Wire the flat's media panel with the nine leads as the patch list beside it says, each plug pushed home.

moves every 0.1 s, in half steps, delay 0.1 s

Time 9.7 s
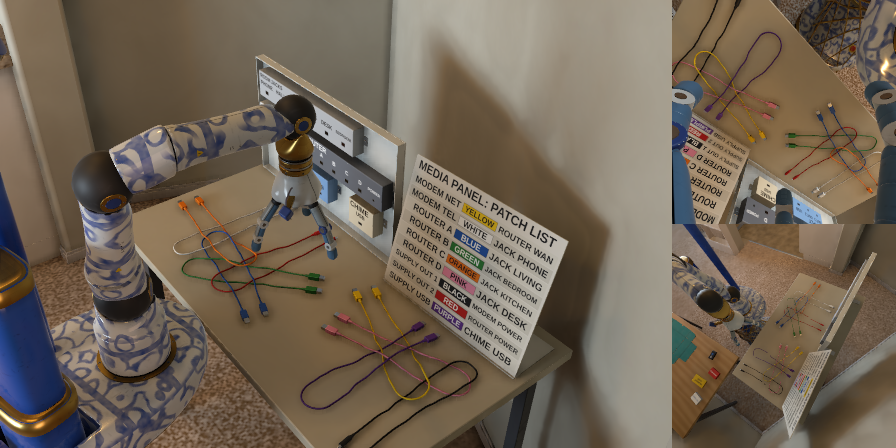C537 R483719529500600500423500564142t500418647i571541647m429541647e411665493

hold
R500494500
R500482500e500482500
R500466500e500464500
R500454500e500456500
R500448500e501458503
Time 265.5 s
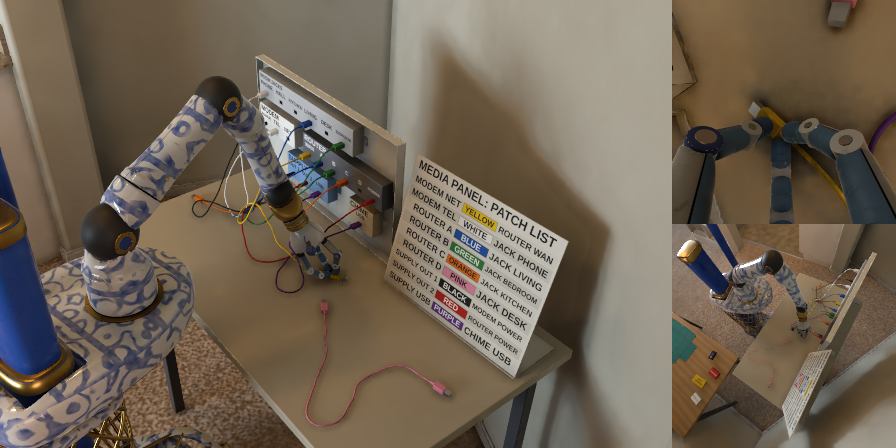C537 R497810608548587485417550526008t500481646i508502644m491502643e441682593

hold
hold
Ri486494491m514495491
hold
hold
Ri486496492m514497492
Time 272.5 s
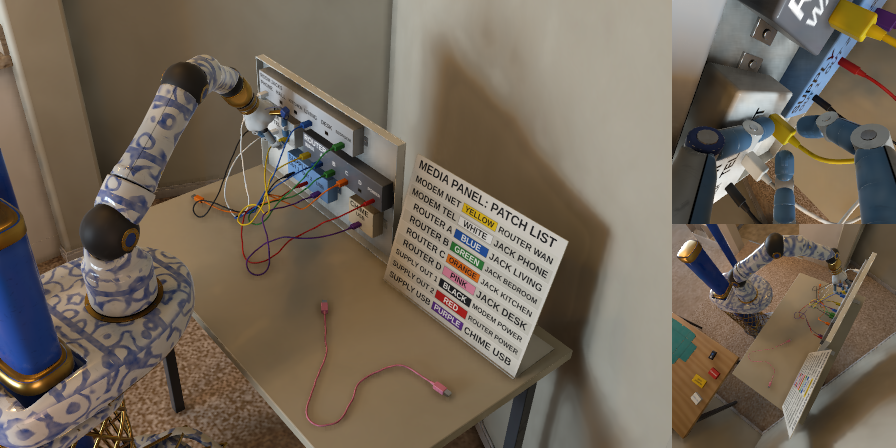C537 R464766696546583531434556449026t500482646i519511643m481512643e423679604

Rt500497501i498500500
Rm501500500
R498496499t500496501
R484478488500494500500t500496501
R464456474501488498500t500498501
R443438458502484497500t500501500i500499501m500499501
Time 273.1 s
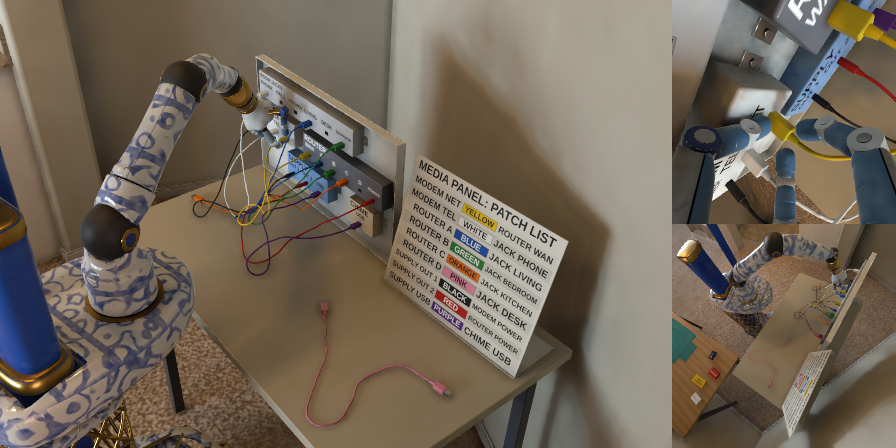C537 R462764696546583532435556448025t500478647i516511644m484511643e422677602

R430432450505482496500t500503499i500499502m500499502
R424428444506482497500m500499502
R419428441504482500500m500499502
R414432441502480504500t500501500i500499501
R410440443500476504500m500499501
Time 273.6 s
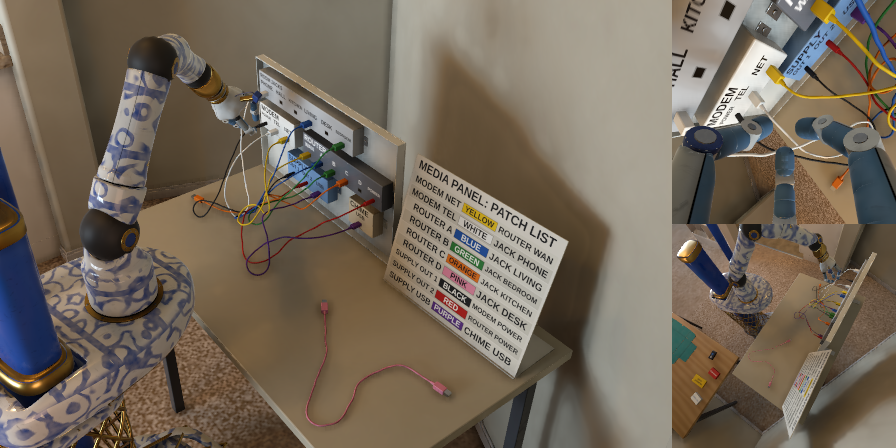C537 R444746683542579544446561442023t500480646i516511646m483510645e412656584

R406456450494466510500
R407480460488456514500
R428514484480446511500
R447546508474440508500e568528526
R455576525479440497500
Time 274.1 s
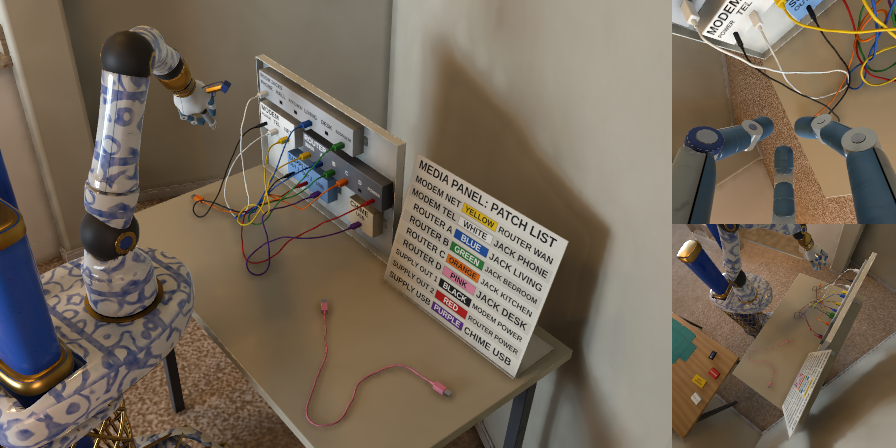C537 R420738672519585549466553422022t500481647i516510646m483510646e408648568

R456592528491440483500
R452594519509442477500
R457590507522444478500
R469590501523440488500
R487590499517436498500e461524556
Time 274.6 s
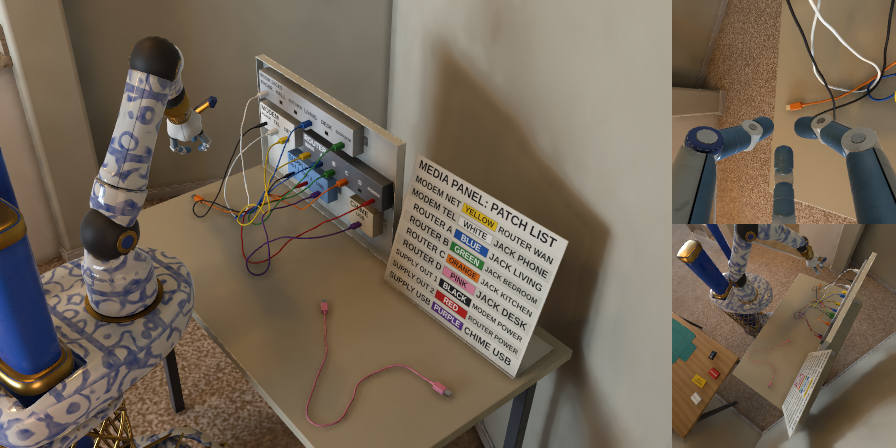C537 R408761677506585553520551416022t500481647i516510646m483509646e414656582

R507576504507448504500e500534551
R516554509499460506500e526540543
R523548509493468508500e517540542
R522550510489468507500e507546548
R525560517485466505500
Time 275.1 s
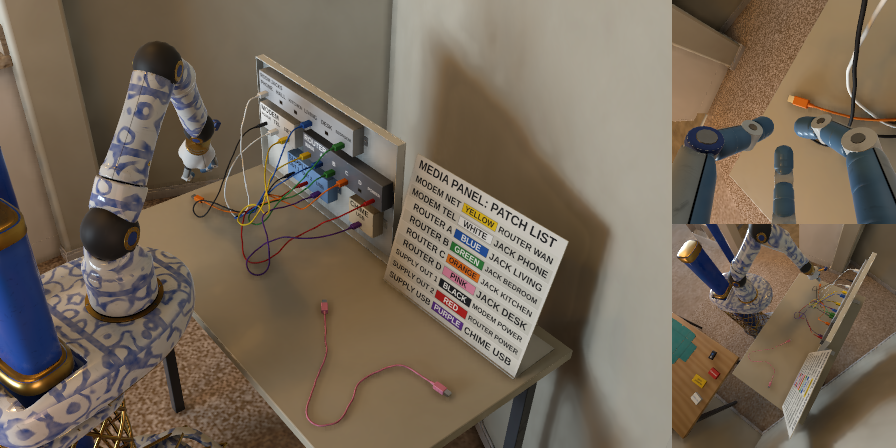C537 R408780679478582553552556436022t500481647i516510646m483509646e413665595

R531572518481464505500
R523572516484470504500
R510558510489480503500
R501532505495490501500
R501510503
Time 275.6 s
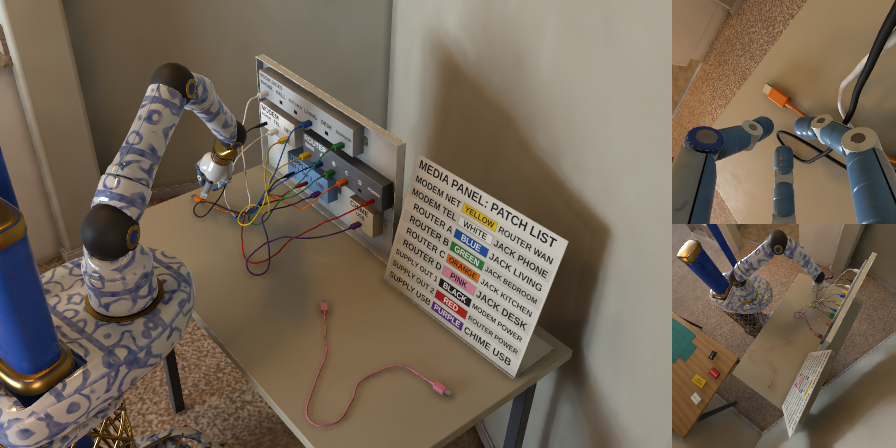C537 R413798682462587532567550445022t500481647i516510646m483509646e415684610

hold
hold
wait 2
Ri497498500m503498500
hold
hold
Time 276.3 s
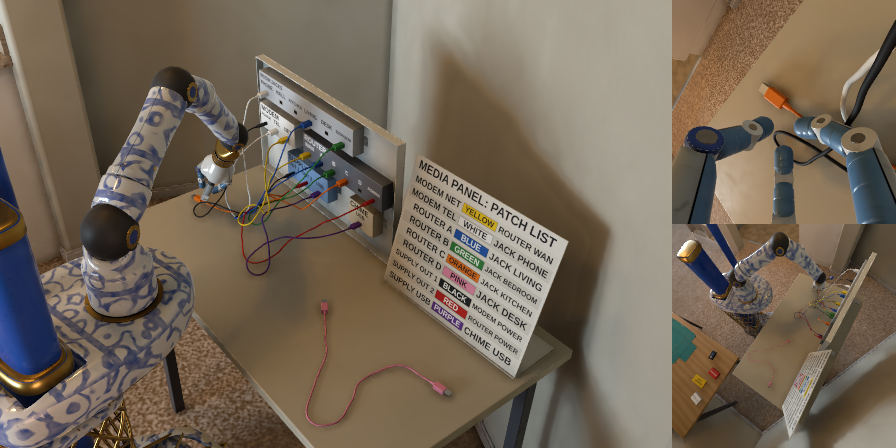C537 R413799682461587531567550445022t500481647i516509646m484509646e415685611

hold
hold
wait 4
R488518516500498500500
R476536530500496500500
R477542528500496500500
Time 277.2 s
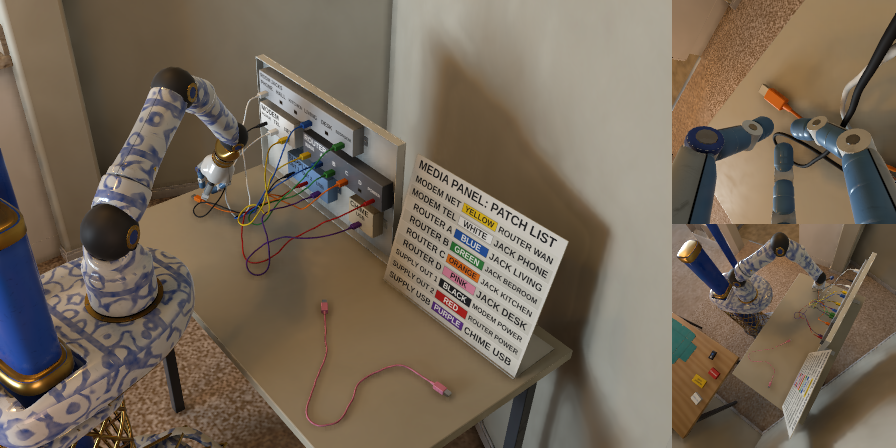C537 R412800684461587531568550446018t500481647i513508646m486508646e415687612

R485540517
R493532508
R496522502
R499512502
R500504500
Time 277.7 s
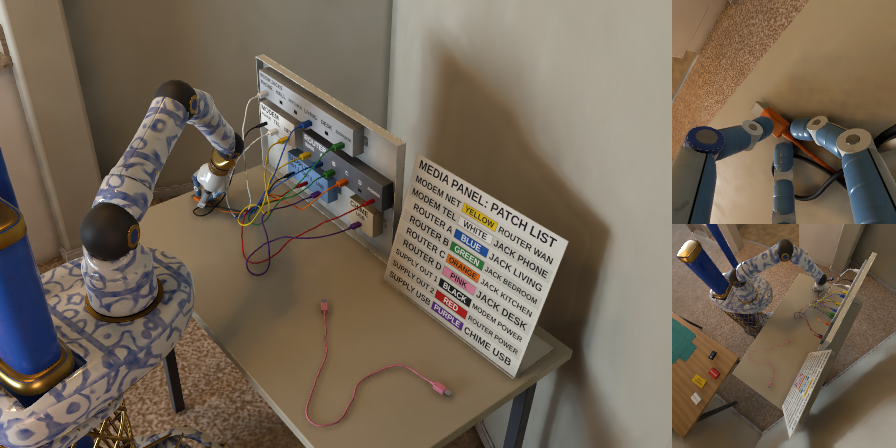C537 R408810688461587530569550447017t500481647i513507646m486507646e414696617

Ri501502502m500502502
Ri502503502m500504502
Ri491497499m508499500
Ri486493492m515494492
Ri487494492m513494492
Ri491497494m508498495
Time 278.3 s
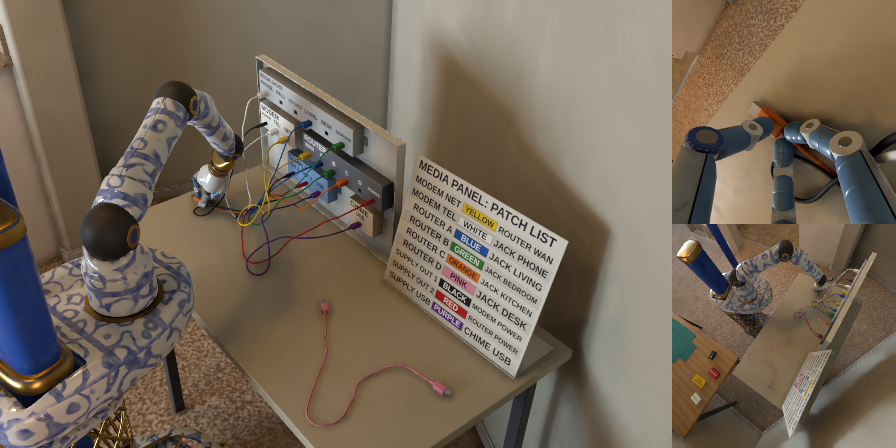C537 R408811688461587530568550447008t500481647i508503645m492503645e414696617

Ri492500496m506501497
Ri493501497m506502498
Rt500501500
hold
hold
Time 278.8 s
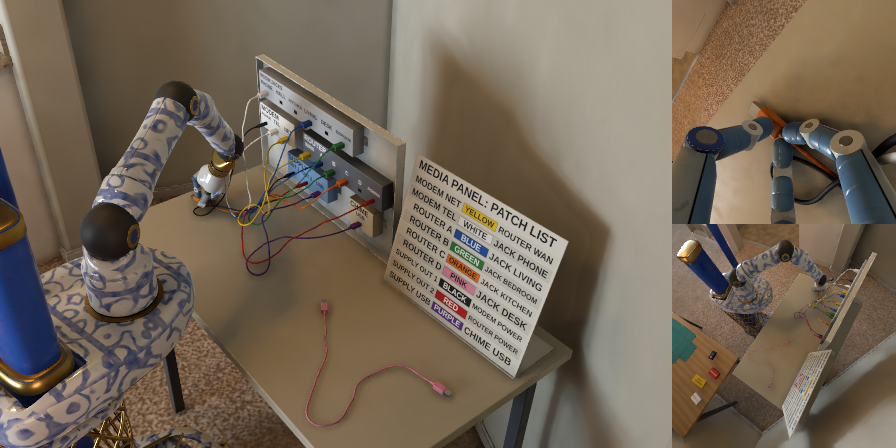C537 R408811688461587530569550447008t500481647i508503644m491504645e414696617

Rt500501499
hold
hold
Rt500499501i487493491m514493491
hold
Rm513494492
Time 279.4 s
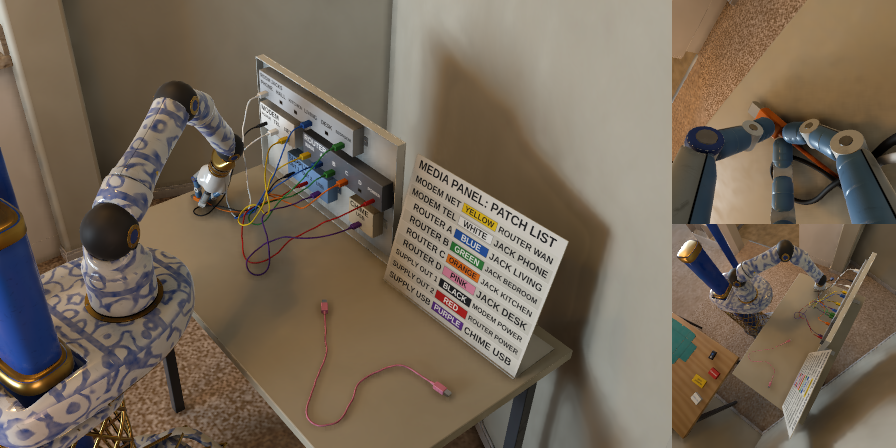C537 R408811688461587531569550447007t500481646i508502643m492502644e414696617

Ri487498493m512498493
Rt500501499
Rt500502499i488499494
hold
hold
hold
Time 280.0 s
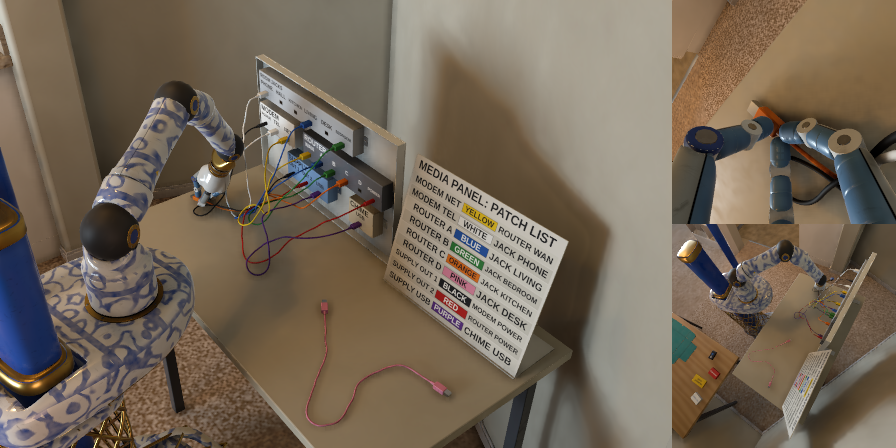C537 R408811688461587531569550447007t500481647i507500643m492501643e414696617

Rt500501500i485496491m515496491
Ri485497491
hold
Rt500503499m515497491
Rt500504498
Ri487498492
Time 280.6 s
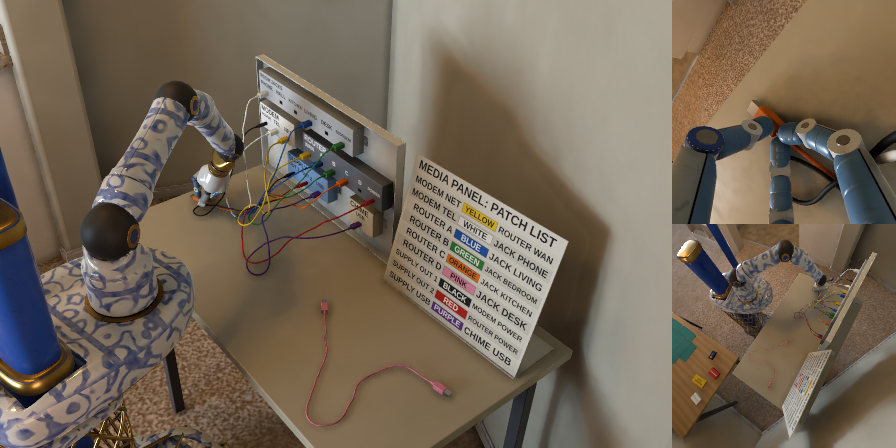C537 R408810688461587531569550447006t500482646i506500642m492500643e414696617

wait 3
R494472490502506501500
R487440479502514504500
R477416468505520507500t500497502
R471406462508526509500t500495502
R474396457510538510500t500494503
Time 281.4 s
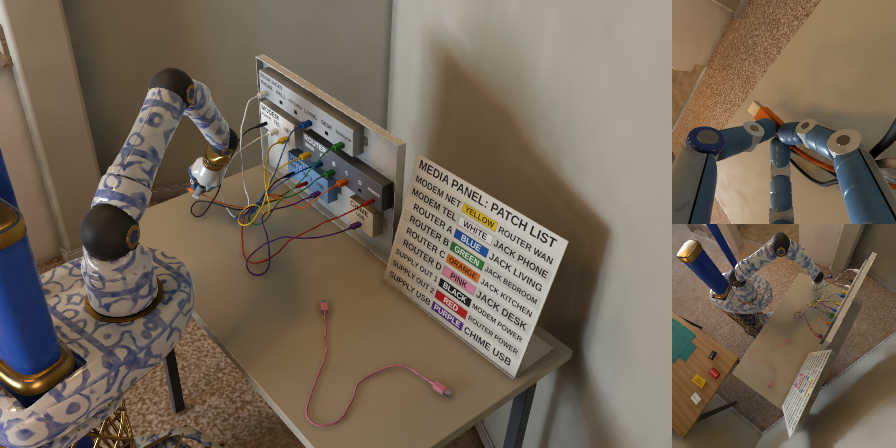C537 R406799684462585537562553442004t500483646i506500642m493500643e414684611

R482390455510548510500t500495502
R495394460511554509500t500499500
R508400466510560506500t500502499
R521406473507562504500
R528408484505562503500
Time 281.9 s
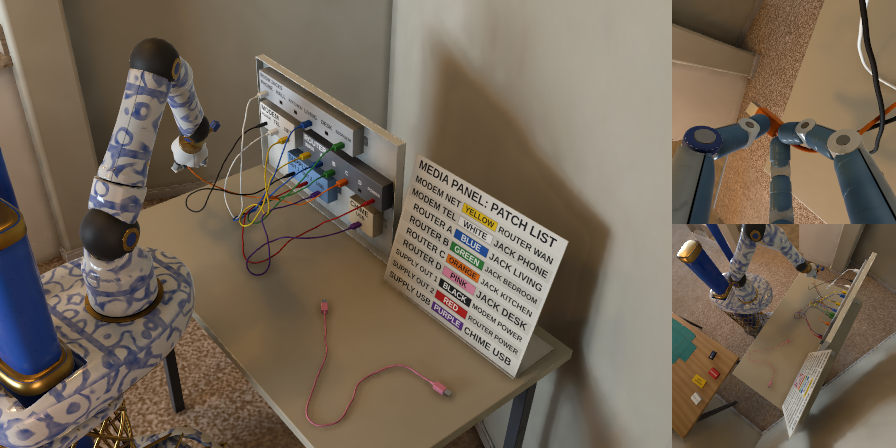C537 R404770674479577561526564428008t500478648i506500642m493500642e412658586

R540404495505564503500
R554402503502564501500
R566402510499562502500
R578412517497558501500
R596434521493556500500
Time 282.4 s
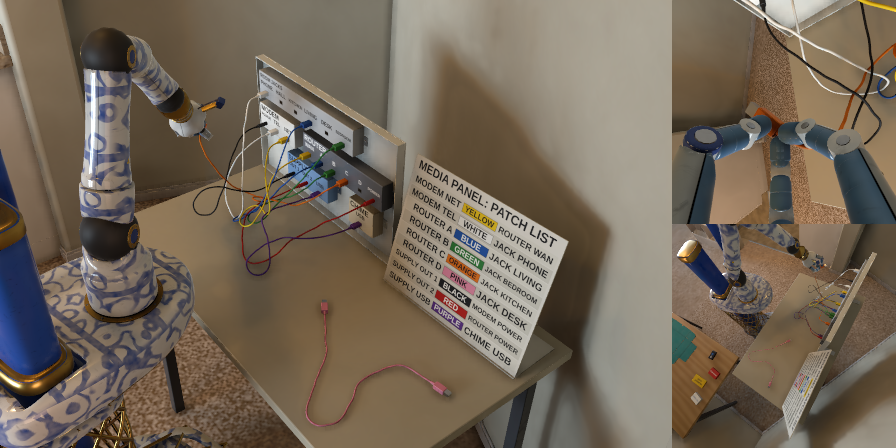C537 R417744672515575565480566428007t500479648i506500642m493500642e397646569

R609462519491554504500
R619490518490550506500
R616510519493546505500
R604522523495538504500
R590526529496530502500e527540564
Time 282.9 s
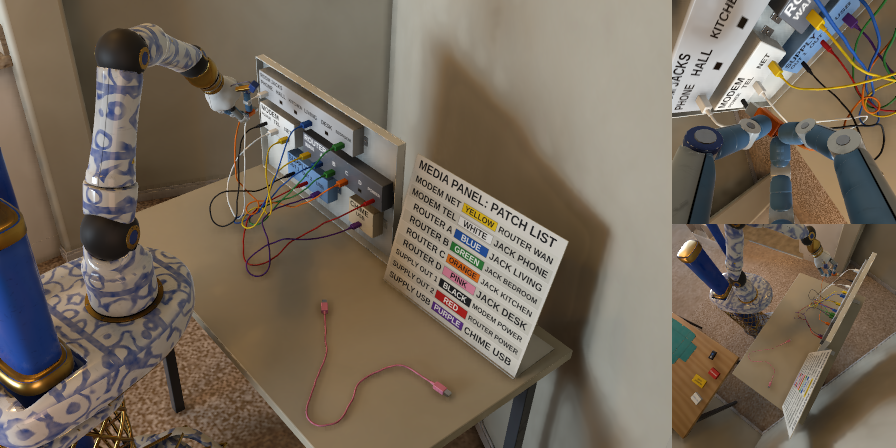C537 R446737676538581545445559441007t500479648i506500642m493500642e403650577

R571524532499520502500e522538557
R554518531500514500500
R532510521501508498500
hold
hold
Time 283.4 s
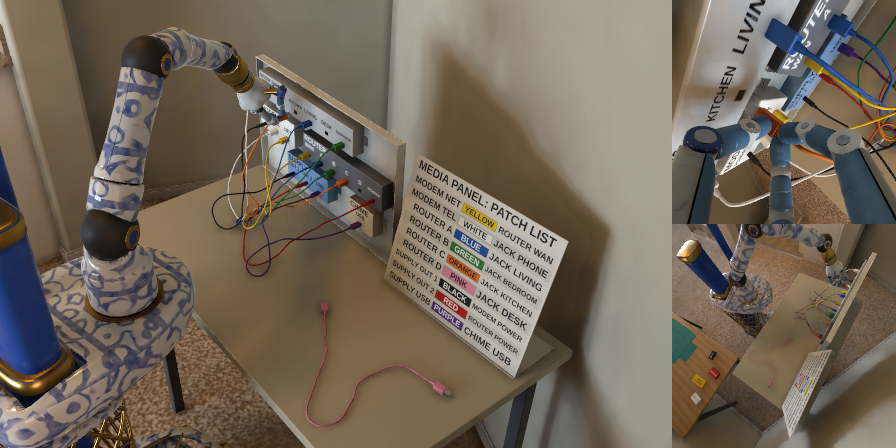C537 R463742682543583535434556450007t500479648i506500642m493500642e409659589

hold
hold
hold
R501500503490504494500
R501500505482508487500
